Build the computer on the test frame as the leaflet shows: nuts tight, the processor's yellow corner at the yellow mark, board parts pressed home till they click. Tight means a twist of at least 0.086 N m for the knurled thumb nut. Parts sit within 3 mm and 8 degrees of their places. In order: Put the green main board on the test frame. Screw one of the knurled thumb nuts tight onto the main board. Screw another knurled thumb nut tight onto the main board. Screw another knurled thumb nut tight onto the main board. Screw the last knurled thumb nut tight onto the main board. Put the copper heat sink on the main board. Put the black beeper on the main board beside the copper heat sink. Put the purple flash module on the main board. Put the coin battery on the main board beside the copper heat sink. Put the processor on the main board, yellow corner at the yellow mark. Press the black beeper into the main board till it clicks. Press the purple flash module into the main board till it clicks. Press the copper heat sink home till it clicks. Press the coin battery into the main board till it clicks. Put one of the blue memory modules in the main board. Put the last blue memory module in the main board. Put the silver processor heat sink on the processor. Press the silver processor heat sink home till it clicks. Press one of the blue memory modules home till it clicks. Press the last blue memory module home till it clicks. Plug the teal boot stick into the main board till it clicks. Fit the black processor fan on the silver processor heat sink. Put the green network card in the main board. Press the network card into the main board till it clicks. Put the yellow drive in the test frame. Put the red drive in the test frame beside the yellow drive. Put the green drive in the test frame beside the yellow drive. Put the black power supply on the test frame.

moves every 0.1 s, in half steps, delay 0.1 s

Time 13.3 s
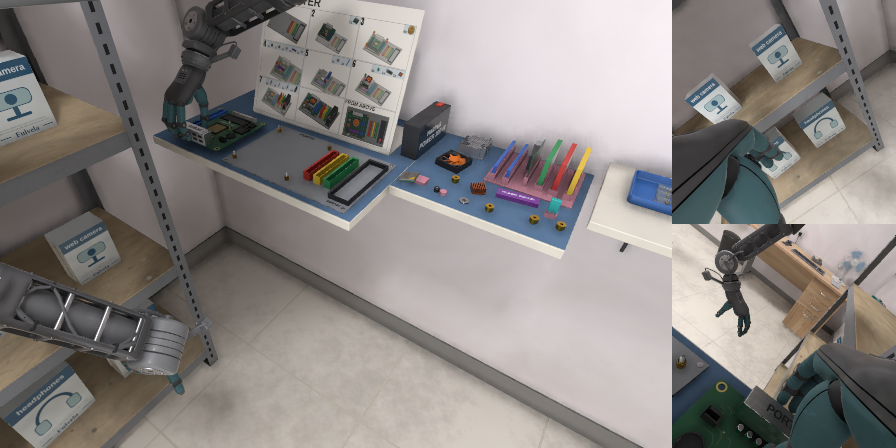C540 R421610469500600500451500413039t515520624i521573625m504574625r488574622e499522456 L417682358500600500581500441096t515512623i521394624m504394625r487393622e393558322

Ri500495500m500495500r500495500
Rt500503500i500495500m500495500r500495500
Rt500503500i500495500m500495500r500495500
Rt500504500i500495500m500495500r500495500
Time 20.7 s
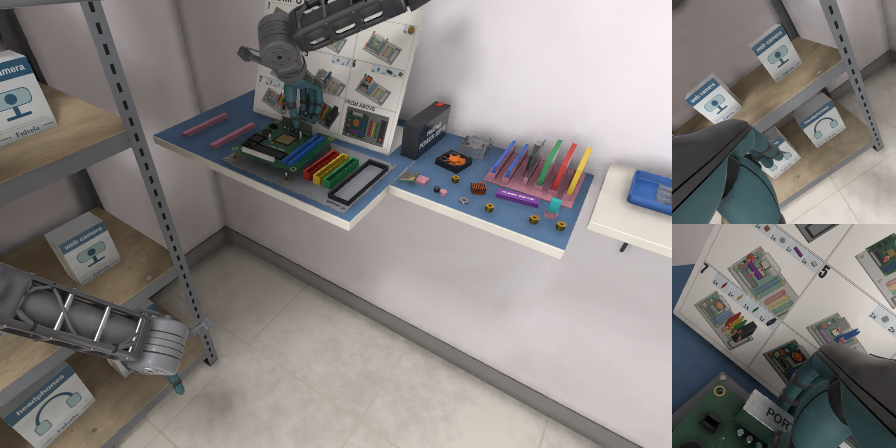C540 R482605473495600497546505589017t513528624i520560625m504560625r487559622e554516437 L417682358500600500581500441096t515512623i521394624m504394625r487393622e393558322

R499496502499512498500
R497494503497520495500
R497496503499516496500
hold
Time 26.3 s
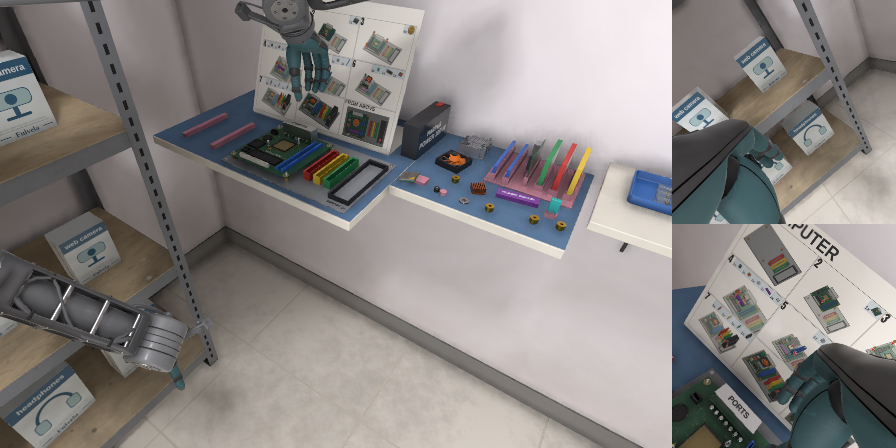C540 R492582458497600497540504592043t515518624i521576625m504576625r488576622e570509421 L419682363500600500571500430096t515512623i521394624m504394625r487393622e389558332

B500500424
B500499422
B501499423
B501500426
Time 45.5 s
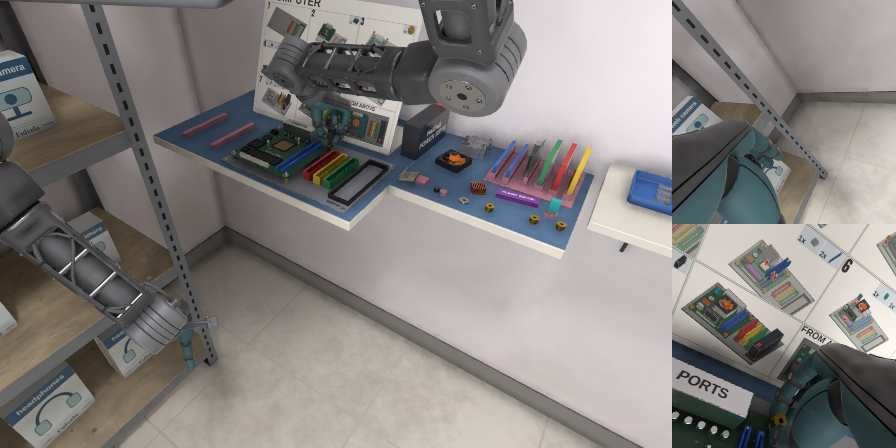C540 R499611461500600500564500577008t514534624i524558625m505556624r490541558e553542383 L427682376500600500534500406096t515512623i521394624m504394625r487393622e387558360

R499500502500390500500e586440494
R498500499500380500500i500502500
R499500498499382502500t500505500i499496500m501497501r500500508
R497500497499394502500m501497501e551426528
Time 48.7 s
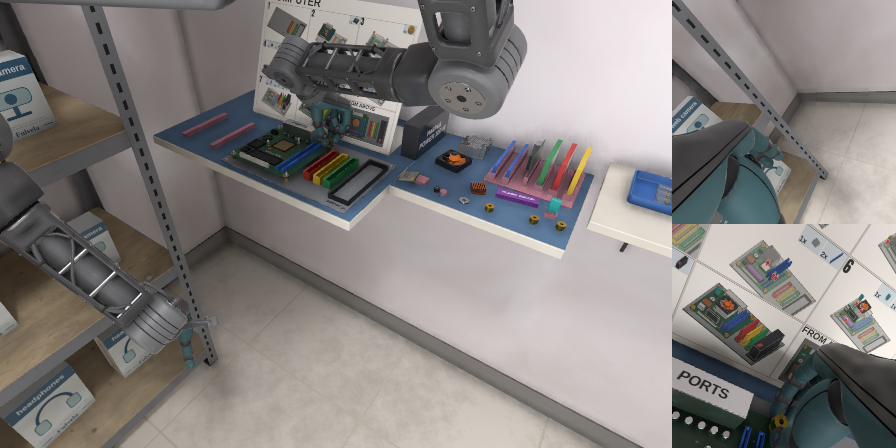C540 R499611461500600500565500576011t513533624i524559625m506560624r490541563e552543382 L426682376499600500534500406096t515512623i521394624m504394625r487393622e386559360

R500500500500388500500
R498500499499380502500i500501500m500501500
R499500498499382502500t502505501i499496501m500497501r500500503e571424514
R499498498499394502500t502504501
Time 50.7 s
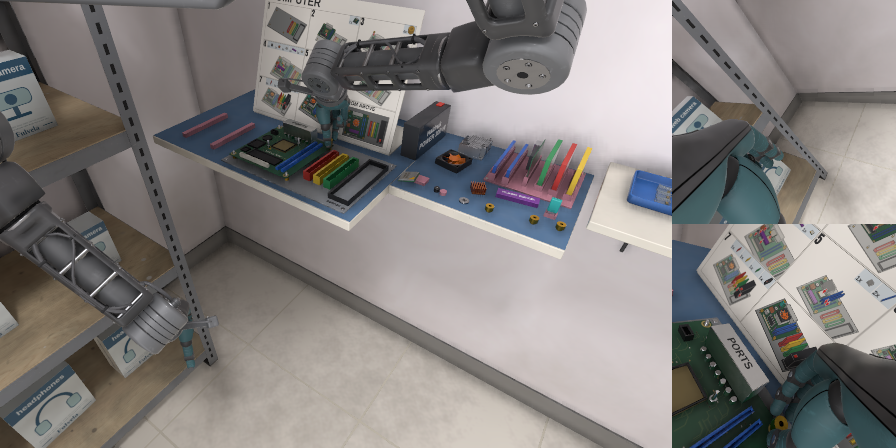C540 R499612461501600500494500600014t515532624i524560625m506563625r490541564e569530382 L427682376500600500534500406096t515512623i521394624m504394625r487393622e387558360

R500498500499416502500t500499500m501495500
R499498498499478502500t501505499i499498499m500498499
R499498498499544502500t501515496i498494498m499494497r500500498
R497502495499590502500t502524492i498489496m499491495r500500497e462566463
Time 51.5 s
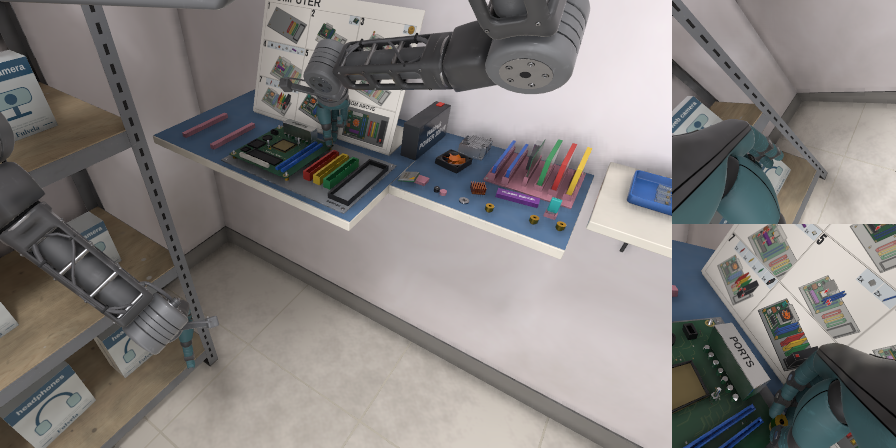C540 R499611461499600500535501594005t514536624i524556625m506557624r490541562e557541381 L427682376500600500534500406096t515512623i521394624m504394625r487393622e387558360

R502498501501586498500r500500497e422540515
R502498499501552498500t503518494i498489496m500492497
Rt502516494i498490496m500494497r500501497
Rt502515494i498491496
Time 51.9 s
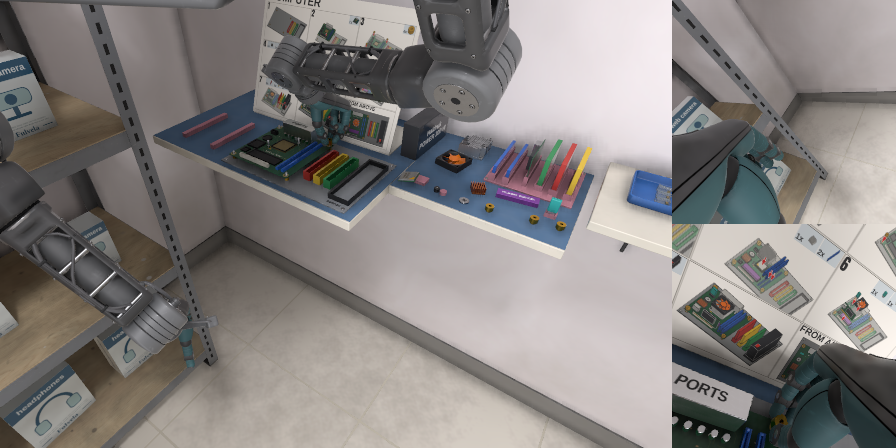C540 R499611461500600500576500564006t515536624i524556625m506557625r490541559e546546383 L427682376500600500534500406096t515512623i521394624m504394625r487393622e387558360

Rr500501498
Rt502512496i498493497m500495498
R502500501500494500500t501504499i499497499m500498499r500500501
R502500501500486500500t500499500i500501500m500501500
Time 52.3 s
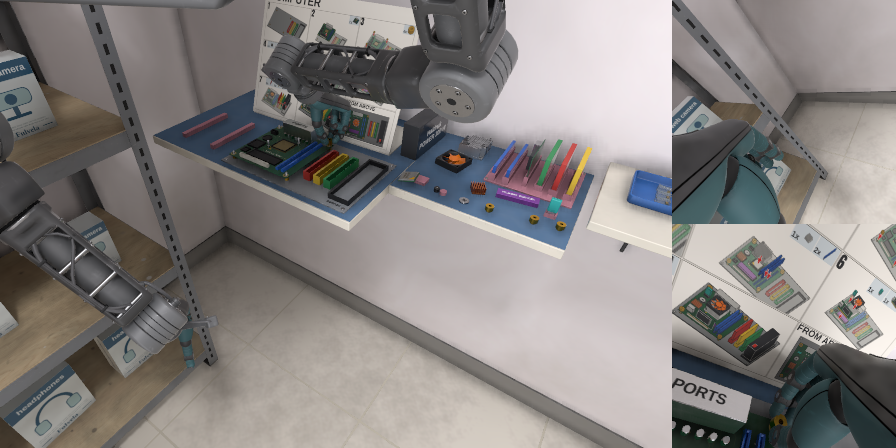C540 R499611461500600500576500564006t515535624i524557625m506557624r490542556e546546383 L427682376500600500534500406096t515512623i521394624m504394625r487393622e387558360

R502500501500464500500t500497500i500503500m500503500
R500500500500440500500t500496500i500505500m500506500
R499500502500412500500t500496500i500507500m500507500r500499504e578456494
R498500501500390500500t500497500i500505500m500504501r500499505
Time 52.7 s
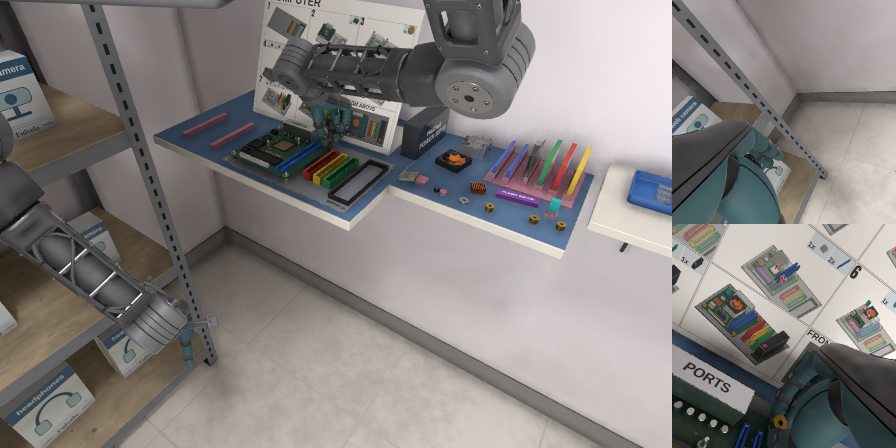C540 R499611461500600500553500585015t515531624i524561625m506561624r490542558e556541381 L427682376500600500534500406096t515512623i521394624m504394625r487393622e387558360

R500500500498380499500t500499500i500502500r500499506
R499500498499382502500t500505500i500496500m500496500r500499505e572422517
R497498497499394502500m500495500
R500498500499418502500i500496500m500495500r500500502
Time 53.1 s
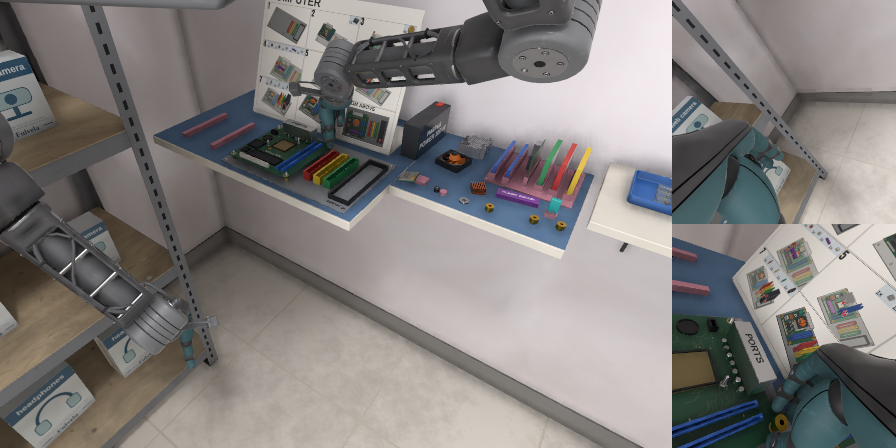C540 R499612461501600500474500596015t515532624i524562625m506562625r490540565e571526384 L427682376500600500534500406096t515512623i521394624m504394625r487393622e387558360

R500500500499480502500t500504500i500496500m500496500
R499500502499546502500t500508497i499496499m500497498r500501499
R496502499499590502500t502519493i498492497m500493496r500500497e462566465
R498500501502612501500t504526489i497488495m499489494
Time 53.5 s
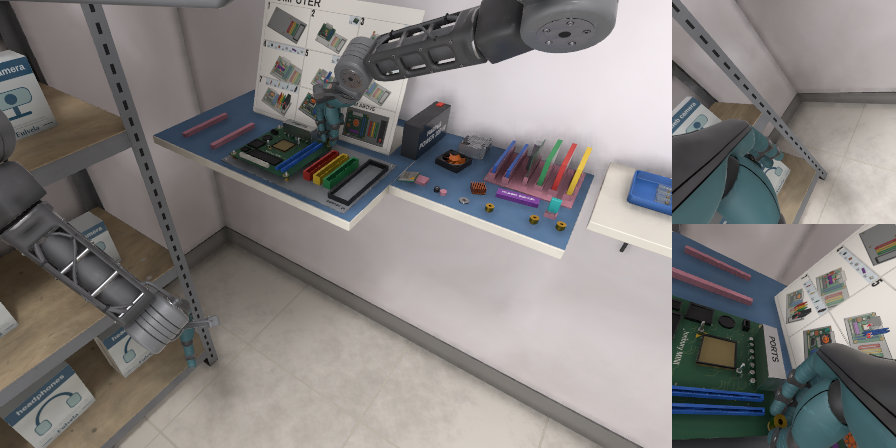C540 R500612461501600499473501596009t514535624i524558625m506558625r490541566e569530382 L427682376500600500534500406096t515512623i521394624m504394625r487393622e387558360

R499498504502620501500r500500497e422574490
R499496502502620499500t504519493i499491497m500492496
R501496502501606498500t501506498i500497499m501498499r500500501
R501498502501582498500t500498500i500501500m501502500e424536513
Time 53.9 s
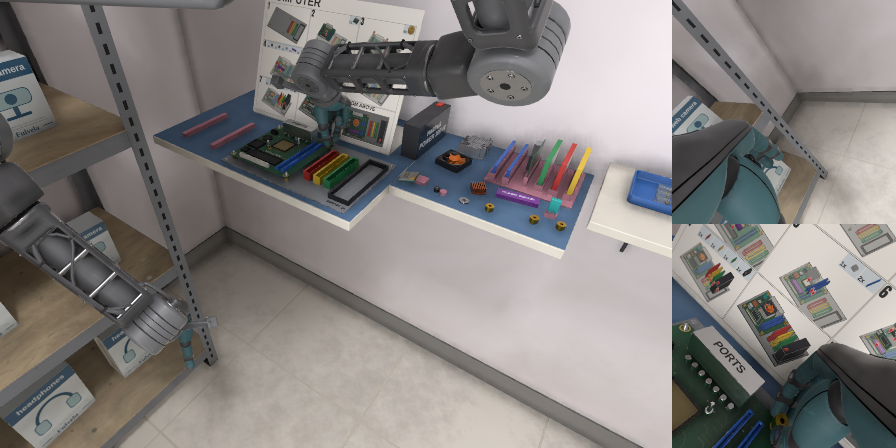C540 R499612461499600500552501585006t514536623i524558625m506557624r490541562e552544381 L427682376500600500534500406096t515512623i521394624m504394625r487393622e387558360

R501498502501520498500t500496500i499504500m500504500
R501498502501456498500
R502500501500410500500e581456492
R500500500500388500500
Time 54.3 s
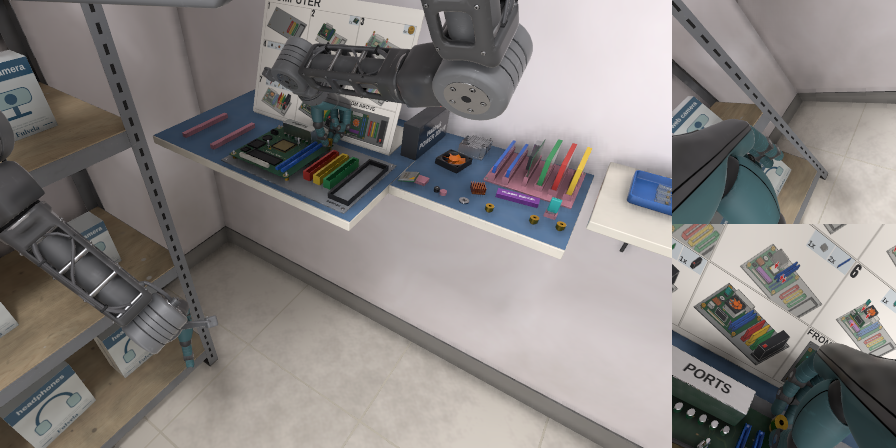C540 R499611461500600500553500585014t514532624i523561625m506560624r490540564e556541381 L427682376500600500534500406096t515512623i521394624m504394625r487393622e387558360

R498500499500380500500
R498500499499380502500t501499501i501497501m500498502r500500502e572424517
R497498497499394502500t501498501
R500496500501418502500i500496500m500497501
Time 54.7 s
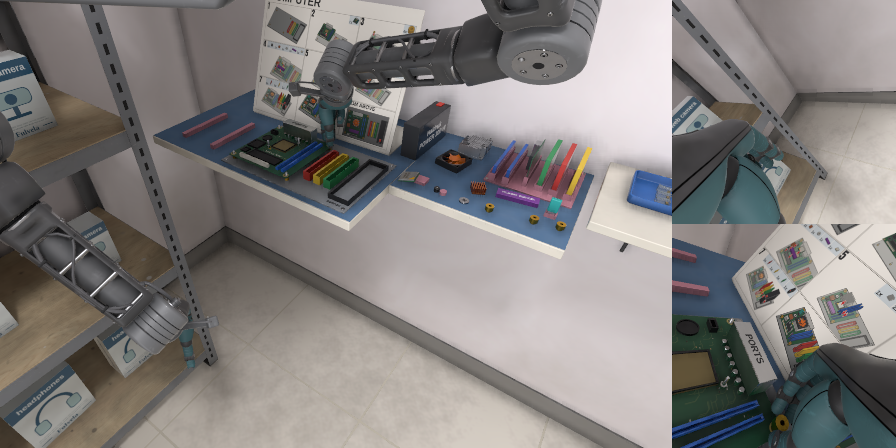C540 R499612461501600500473501596014t514531624i524560625m506560625r490540565e571527384 L427682376500600500534500406096t515512623i521394624m504394625r487393622e387558360

R498500499499480502500t501505499m500498499
R500500500499546502500t501514496i499494498m500494497r500500498e485532479
R497502497499592502500t502524492i498490496m500491495r500500497
R499500502502612501500t504527489i497487494m499488494e441574474
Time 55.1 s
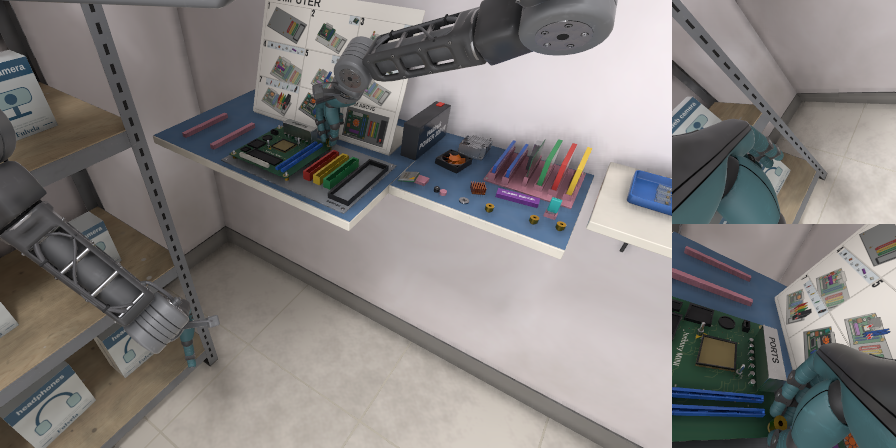C540 R499611461500600500473501596009t514534624i524557625m506558625r490540565e569530382 L427682376500600500534500406096t515512623i521394624m504394625r487393622e387558360

R499500502502620501500r500500497
R501498502501620498500t504519493i498491497m499491496
R502498501501608498500t502506498i500497499m500497499r500500501e408554511
R502498501501582498500t501499500i501501500m501502500
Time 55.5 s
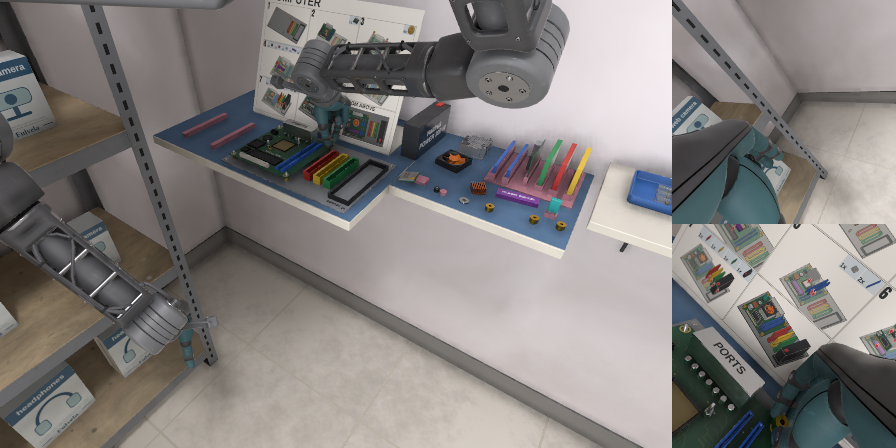C540 R499611461499600499552501585006t513536623i523557625m505557624r490540562e552544381 L427682376500600500534500406096t515512623i521394624m504394625r487393622e387558360

R502498501501520498500t501496500i500503500m501504500
R502498501501456498500i500504500m501504500
R502500501500410500500t500498500e581456490
R499500502500388500500
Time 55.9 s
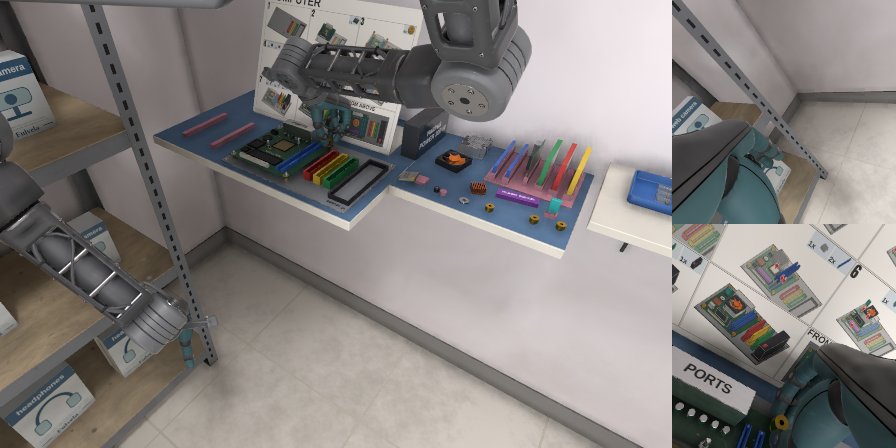C540 R499611461500600500553500585014t514532623i524560625m507561625r490540564e556542381 L427682376500600500534500406096t515512623i521394624m504394625r487393622e387558360

R500500500500380500500e588428503
R499500498499382502500t502501501i500497501m500496501r500500502
R499498498499394502500t502499501
R498498499501418502500i500496500r500500502
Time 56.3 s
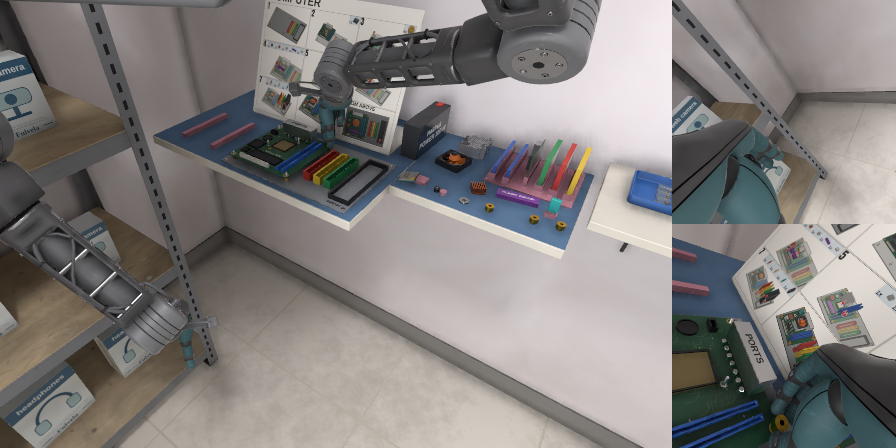C540 R499612461501600500474501597013t514532624i524560625m507560625r490540565e570528383 L427682376500600500534500406096t515512623i521394624m504394625r487393622e387558360

R498498499499480502500t501506498i499498498m499498498e511482511
R500500500499544502500t502517495i499495497m499494496r500500498
R498502499499590502500t502520493i498493497m499493496r500500497e462564465
R499498502502612501500i499492497m500492496
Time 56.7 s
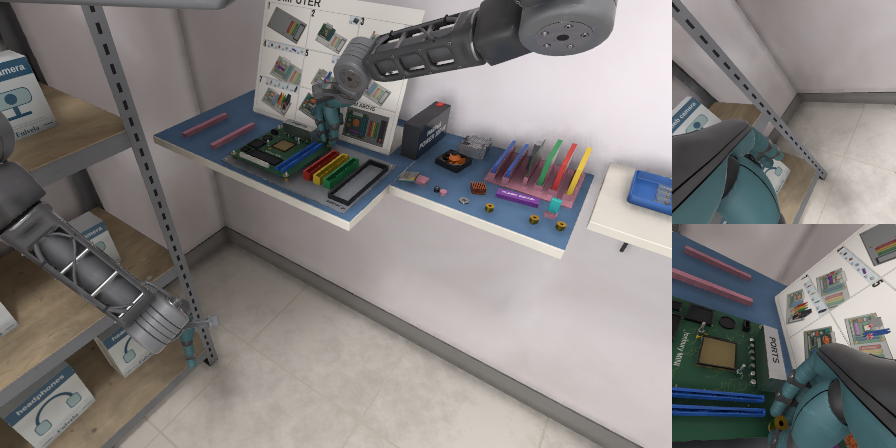C540 R499612461500600499472501596008t515534623i523558624m506558624r490540565e569531381 L427682376500600500534500406096t515512623i521394624m504394625r487393622e386559360

R501498504502620501500t503519493i498491497m500491496r500500497e420574489
R501498502502620499500t503515495i499493498m500493497
R501496502501608498500t501505498i499498499m499498499r500500501
R502498501501582498500t501499500i500502500m499501500e424536513
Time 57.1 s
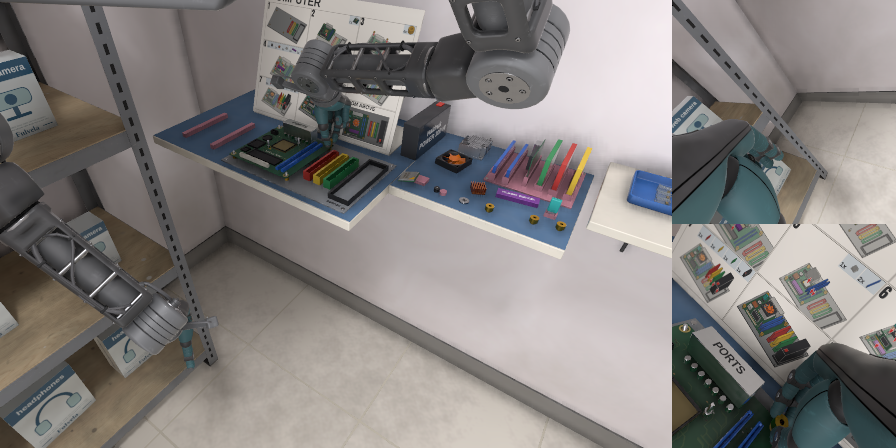C540 R499612461499600500552500585007t514535623i524557624m506557624r490540561e551545380 L427682376500600500534500406096t515512623i521394624m504394625r487393622e387559360

R502498501501520498500t501497500i500504500m500503500
R501498502501456498500t501498500i500503500
R502500501500410500500e581456490
R500500500500388500500
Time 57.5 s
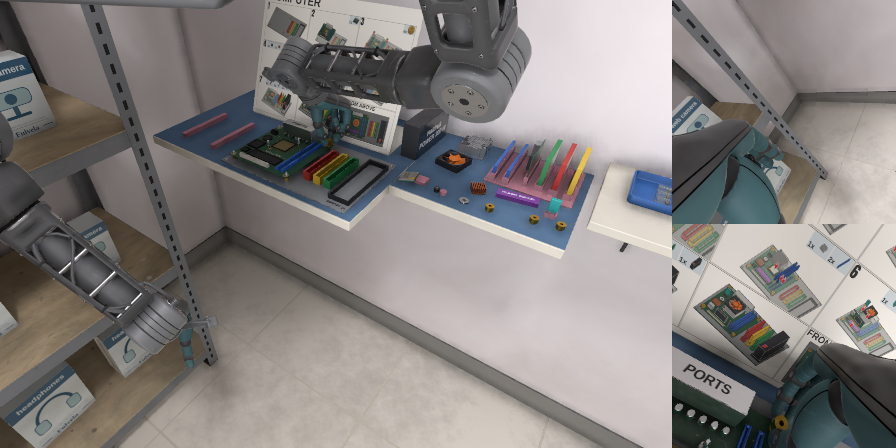C540 R499611461500600500553500585013t515532623i523560624m506560624r490540563e555542380 L427682376500600500534500406096t515512623i521394624m504394625r487393622e387558360

R500500500500380500500
R498500499499380502500t500498501i500498501m500497501r500500503e575422520
R498498499499394502500
R500496500499418502500i500497501m500501501r500500502
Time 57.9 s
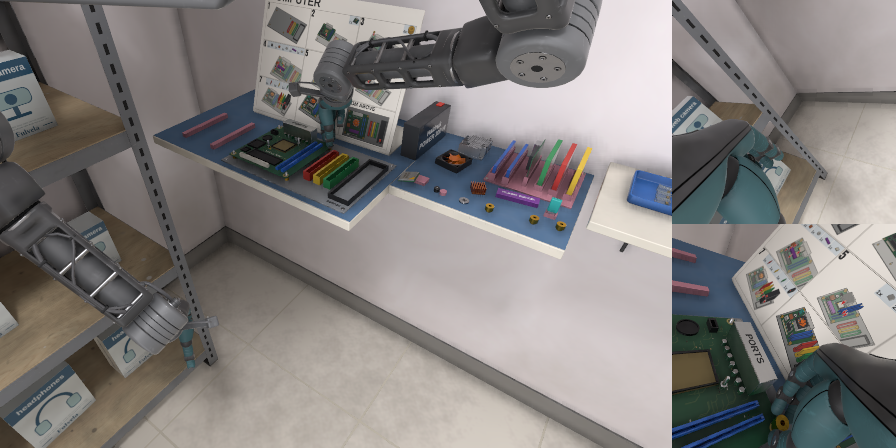C540 R499612461501600500473501596014t515531624i524560625m506559625r490540565e571528383 L427682376500600500534500406096t515512623i521394624m504394625r487393622e387558360

R500498500499480502500t501504499i500499499m500499499
R500500500499544502500t501514496i499495498m500494497r500500498
R499504498499590502500t503523492i498491496m500489495r500500497e460566463
R498500501502612501500t504526490i498487495m499488494
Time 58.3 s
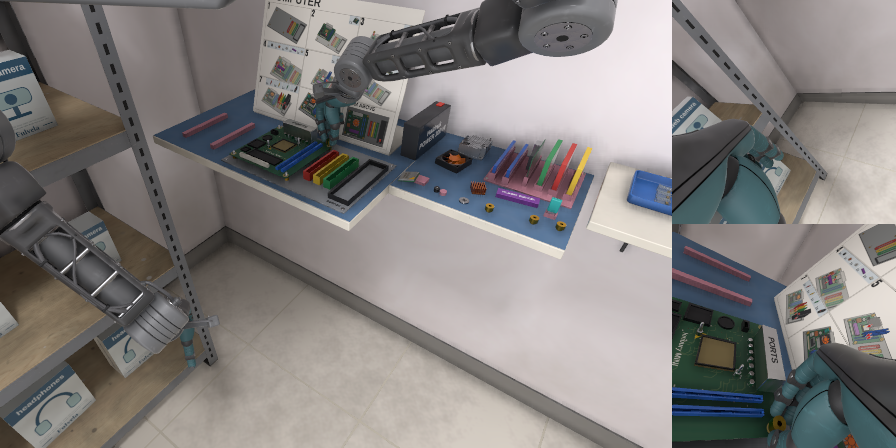C540 R500612461500600499472501596009t514534623i523558625m506557624r490540565e569531381 L427682376500600500534500406096t515512623i521394624m504394625r487393622e387558360

R499498502502622499500m499488494r500500497e418574489
R498498501502620499500i498487495m499491496r500500497
R498498501502606499500t506524490
R499496502501588498500r500500497
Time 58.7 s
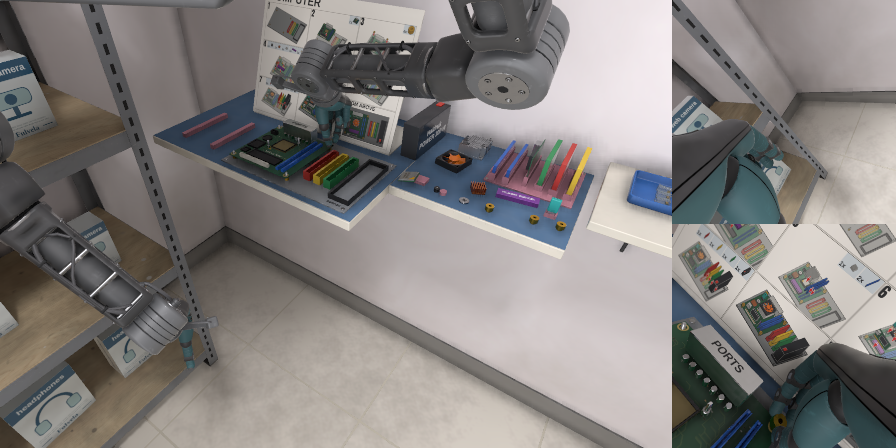C540 R500612461500600500552500585004t512536623i524557625m505554623r490540561e551545380 L427682376500600500534500406096t515512623i521394624m504394625r487393622e387558360

R499498502500554500500e451520514
Rt507523490i496486494r500501497
hold
hold
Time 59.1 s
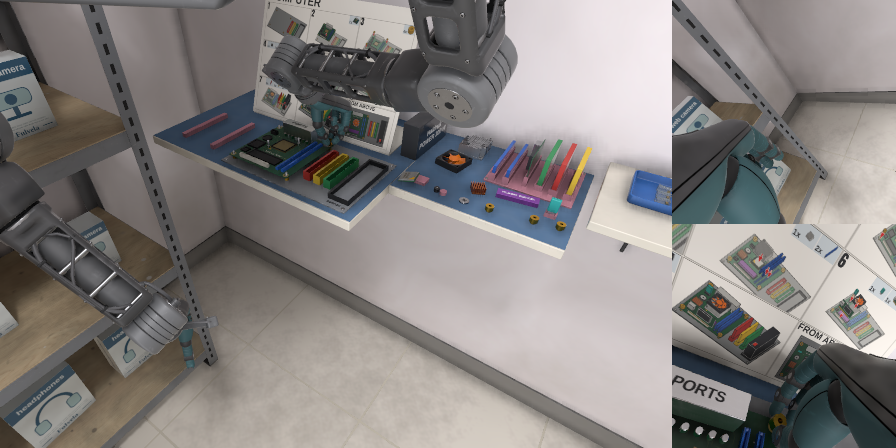C540 R499612461500600500576501565004t513536623i524558625m505553623r490541558e545547381 L427682376500600500534500406096t515512623i521394624m504394625r487393622e387558360

R499498504501496498500t506518493i498489495m500495497r500501499
R499498504500488500500t502506498i500496499m500498499r500500501
R501498504500466500500t500499500i500501500m500501500
R501498504500440500500t499497500i500503500m500504500r500499501
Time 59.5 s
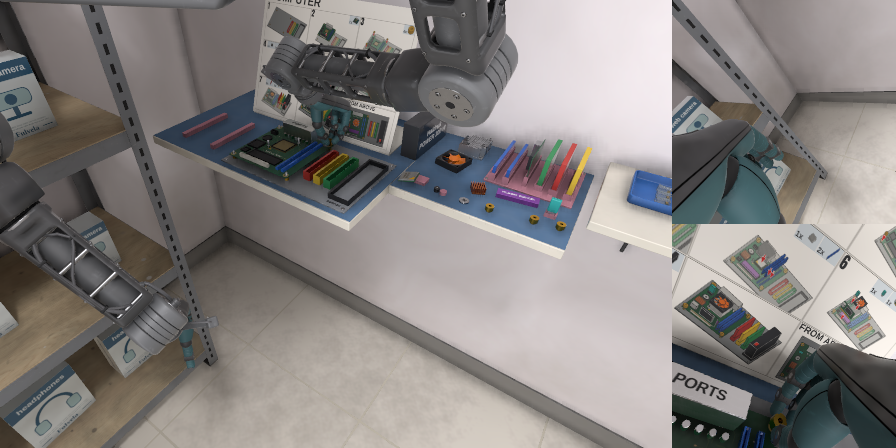C540 R499612461500600500572500569005t513535623i524558625m505553623r490542558e548546381 L427682376500600500534500406096t515512623i521394624m504394625r487393622e387558360

R499500504502412501500t499497500i500504500m500505500e579456490
R497500503499390502500
R498498501499382502500
R498500499499382502500t502503501i499496500m501499502r500499508e576426518
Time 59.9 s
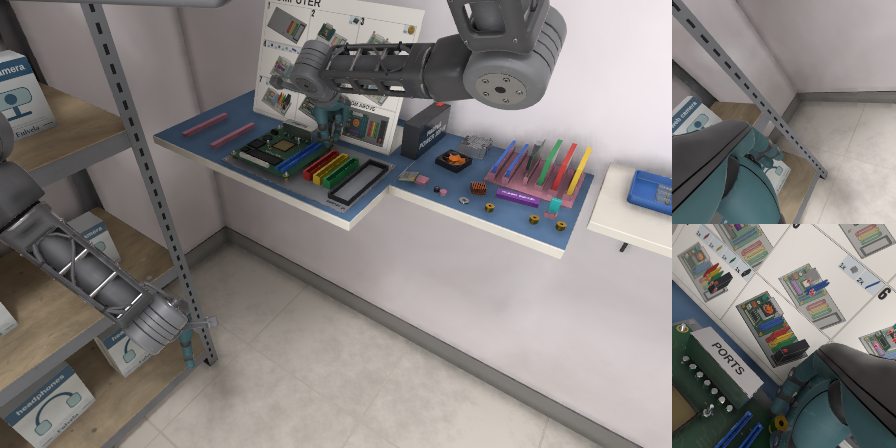C540 R499612462501600500514500599014t513532623i524562625m505558623r490541558e564536380 L427682376500600500534500406096t515512623i521394624m504394625r487393622e387558360

R501500498499394502500t502499501
R502498501499420502500m501503501
R500498500499482502500t501505499m500499499
R498500499499546502500t502518495i499494498m500493497r500501498
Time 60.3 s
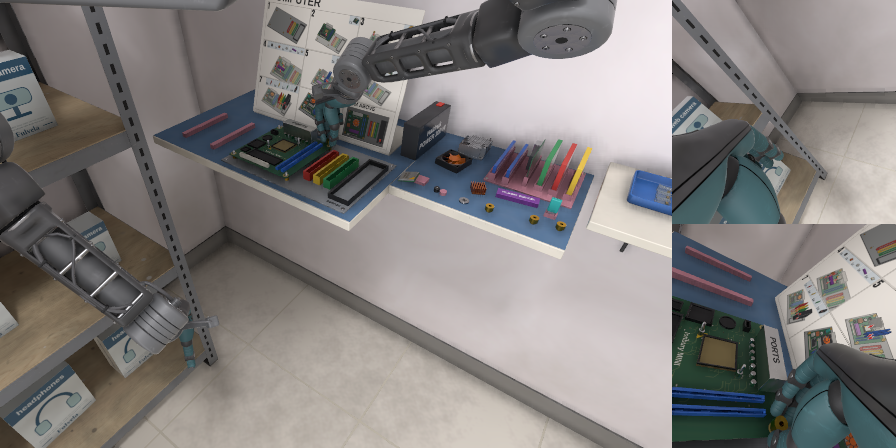C540 R499611461501600500451500587013t514531624i523558625m506559625r490540566e572525385 L427682376500600500534500406096t515512623i521394624m504394625r487393622e386559360

R497504497499590502500t503528490i498489496m499487495r500500497e458564464
R498500501500612500500t505527489i498487495m499488495
R499500504502622499500i498486494m500488494r500500497e418574489
R499500502502620499500t504520492i498490496m500492496
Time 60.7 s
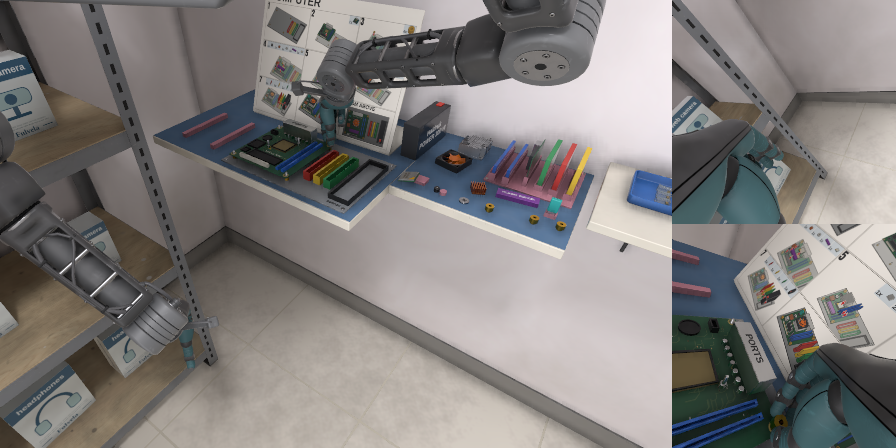C540 R499612461500600499513501599005t513536624i524557625m505554624r490540563e561539379 L427682376500600500534500406096t515512623i521394624m504394625r487393622e387558360

R499498502502608499500t502506498i499497499m500499499r500501500
R498498501501584498500t501499500i499502500m499503500r500500502
R499498502501520498500t501496500i499504500m500505500e481506508
R501498504500456500500t501496500i499504500m500505500
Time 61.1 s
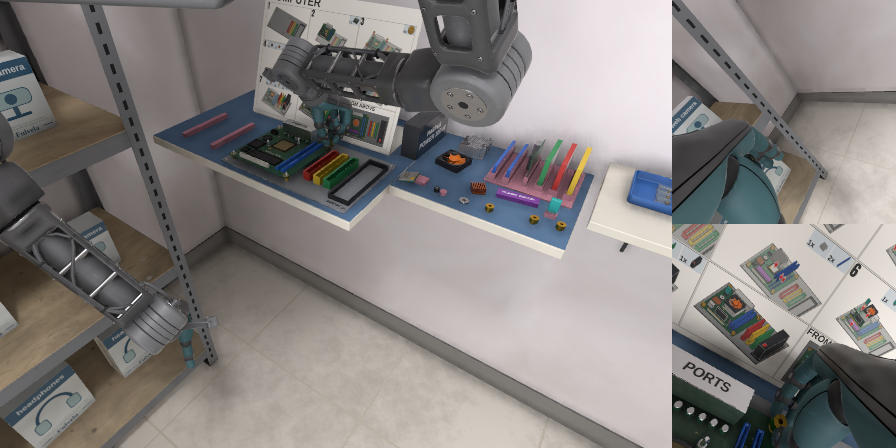C540 R499611461500600500571500570008t512535624i524559625m505556624r490540563e547547380 L427682376500600500534500406096t515512623i521394624m504394625r487393622e387558360

R503500505500410500500t501497500i500503500
R499500502500390500500m500502501e592442495
R499500498500382500500t501500500
R501498498499382502500t502504501i500497501m501498502r500500502
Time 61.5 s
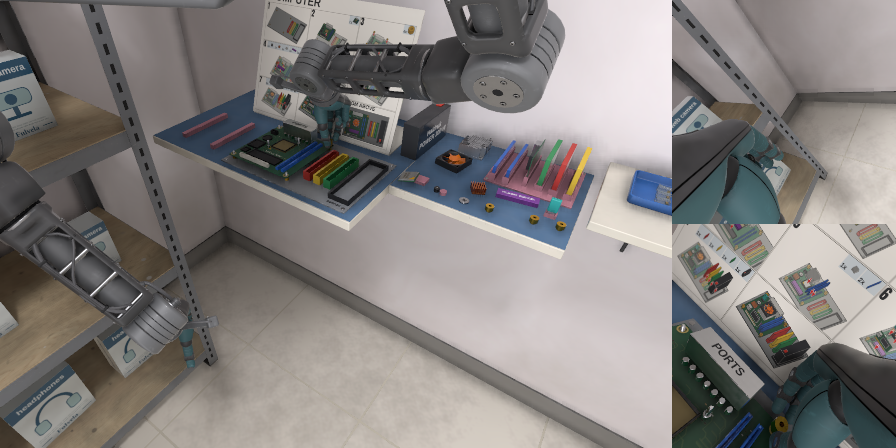C540 R499612462501600500514500599016t513531624i523562625m505561624r490540564e564536380 L427682376500600500534500406096t515512623i521394624m504394625r487393622e387559360

R499498498499394502500m501497501e557424534
R500498500501418502500i500496500m501496500r500500502
R501500502499482502500t501504499m500497499
R499500502499546502500t502515494i499493497m500493496r500500498
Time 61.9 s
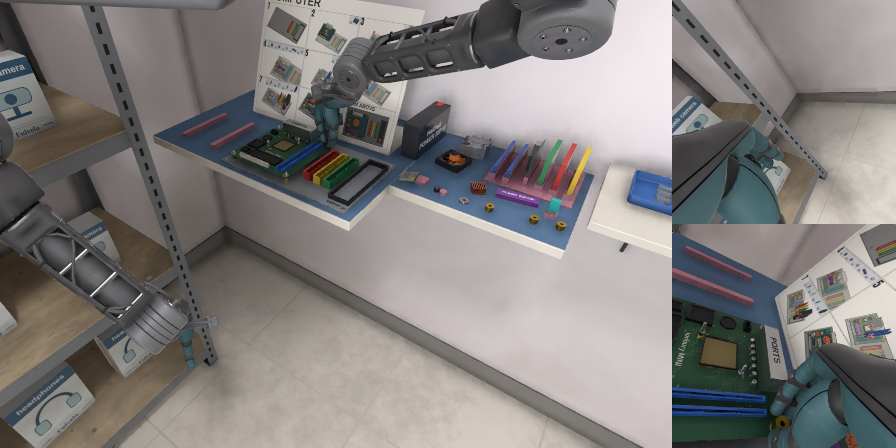C540 R499611461501600500451500587011t515533625i524559626m506558626r490540566e572525384 L427682376500600500534500406096t515512623i521394624m504394625r487393622e386559360

R498502499500590500500t503524490i498490496m499490495r500500497e458566464
R499500502500610500500t504526489i498488495m499489494
R499498504502620501500m499489494r500500497
R501498504502620499500t502519493i498491497m500491496e404568502
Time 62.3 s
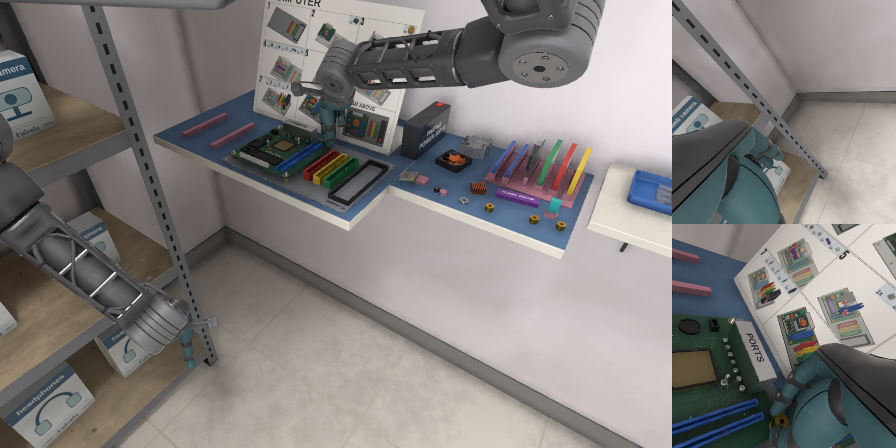C540 R499612461500600499513501599005t515536624i524557625m505556624r490540563e560540378 L427682376500600500534500406096t515512623i521394624m504394625r487393622e387559360

R501496502501608498500t501507498i499498499m500497499r500500501
R501496502501584498500t500499500i500502500m500502500
R501498502501520498500t500497500i500504500m500504500
R501498502501456498500t500497500i500504500m500504500e542478499
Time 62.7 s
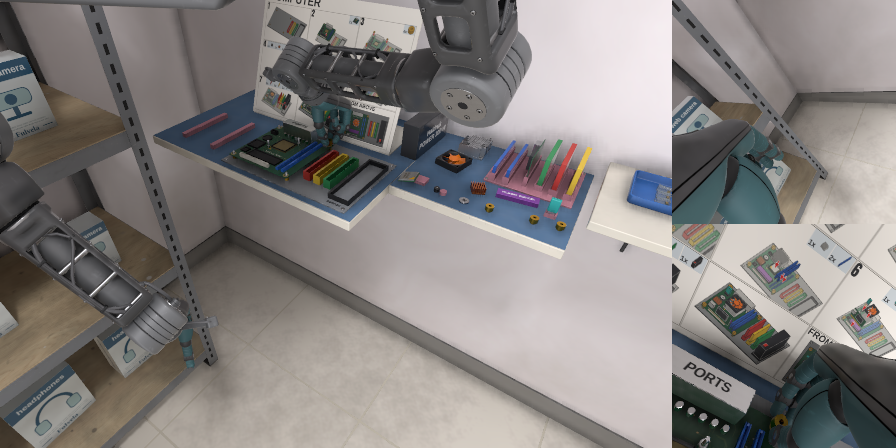C540 R499612461499600500571501570009t515534624i524558625m505558625r490540563e547547380 L427682376500600500534500406096t515512623i521394624m504394625r487393622e387558360

R504498501501410498500
R499500502500390500500
R498502499500380500500t500500499e590428505
R499500498499380502500t500501500i500497501m501497501r500500503
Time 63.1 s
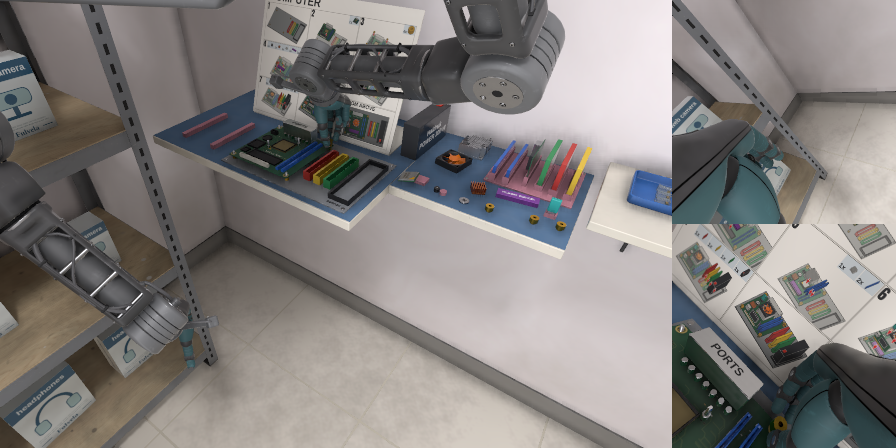C540 R499612462501600500515500599015t515531624i524562625m505561625r490540564e564536379 L427682376500600500534500406096t515512623i521394624m504394625r487393622e387558360

R501498498499394502500t500499501
R500498500499420502500t500498501i500496501r500500502
R500498500499480502500t500502499i500499499m500499499
R500500500499544502500t501512496i499496498m500495497r500500498e485532477
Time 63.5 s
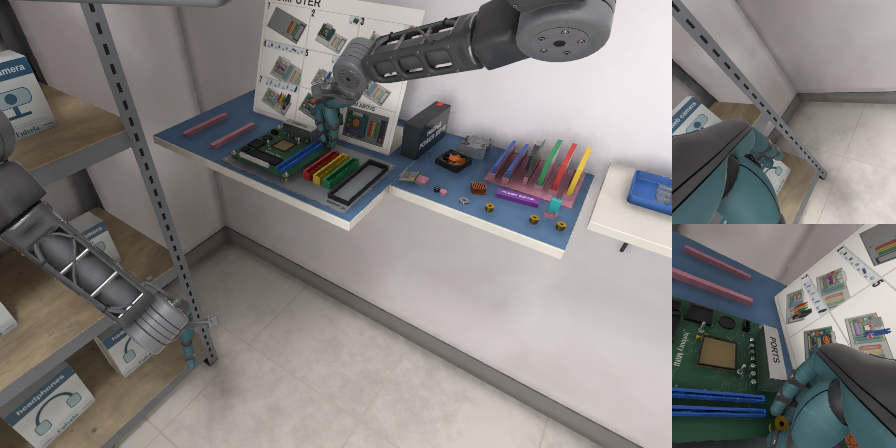C540 R499611461501600500451500587013t515530625i524559626m506558626r490540566e572526384 L427682376500600500534500406096t515512623i521394624m504394625r487393622e387558360

R497504497499590502500t502524492i498490496m499489495r500500497
R498500501502612501500t503528490i498486495m499487494e437576473
R499498502502622499500t504525490r500500497
R501498502502620499500t504519493i498491497m500491496
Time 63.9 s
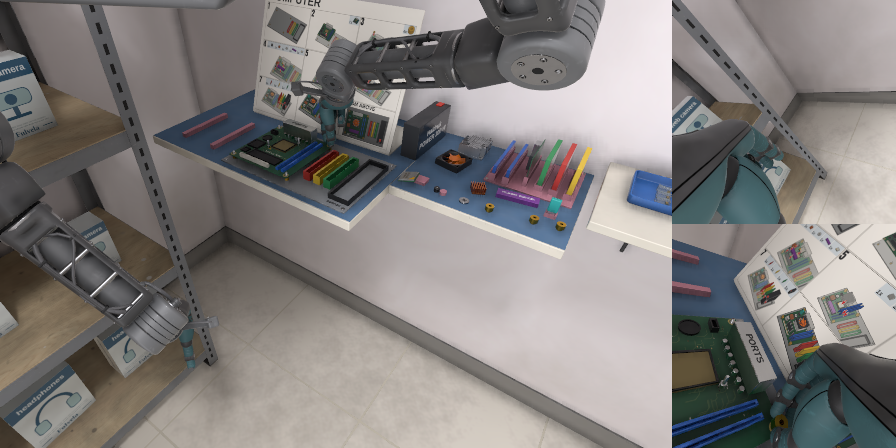C540 R499612461500600499513501599005t513536623i524556625m506555624r490540563e560540378 L427682376500600500534500406096t515512623i521394624m504394625r487393622e387559360

R501498502501608498500t502506498i499498499m500497499r500500501e406552510
R502498501501582498500t501499500i499502500m500502500
R501498502501520498500t500497500i500504500m500504500
R499500502500456500500
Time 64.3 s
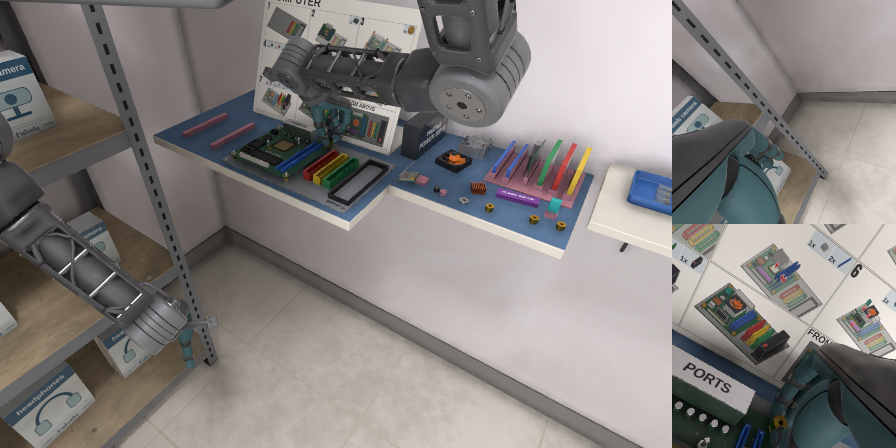C540 R499611461500600500571500571009t513534624i524558625m506557625r490540564e547547380 L427682376500600500534500406096t515512623i521394624m504394625r487393622e387558360

R501500502500410500500i500502500e583456493
R500500500500390500500t501499500
R500498500500382500500
R499498498499382502500t502499501i500497501m500497501r500500502e578422518
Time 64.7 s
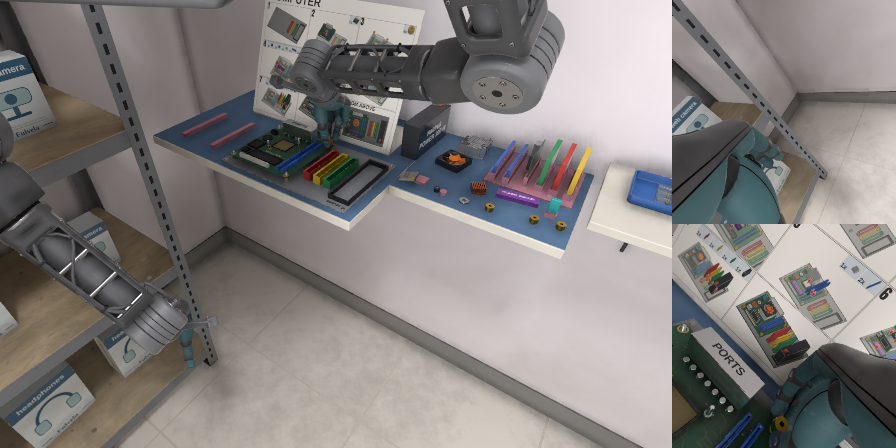C540 R499612461501600499515500599014t513531624i524560625m506560625r490540564e564537379 L427682376500600500534500406096t515512623i521394624m504394625r487393622e387558360

R500498500501394502500
R502498501501418502500t501500500i500501500m500501500
R498500499499480502500t501508498i499499498m500499498r500500499
R498500499499546502500t502517494i499495497m500495496r500500497
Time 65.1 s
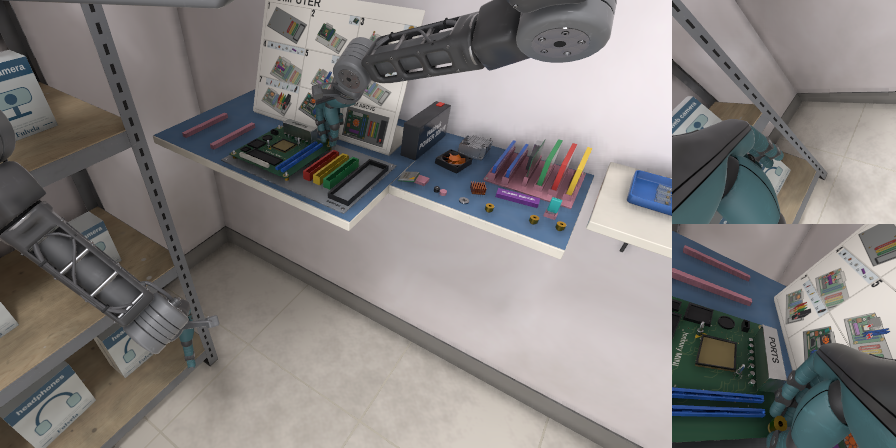C540 R499611461501600500451500587013t515531624i524559625m506559625r490540566e572526384 L427682376500600500534500406096t515512623i521394624m504394625r487393622e387558360

R497502497499590502500t503528489i498487495m500487494e458566464
R498500501500612500500t504526490i498487496r500500497
R499498504502620501500m499488495r500500497e416574488
R501498504502620499500
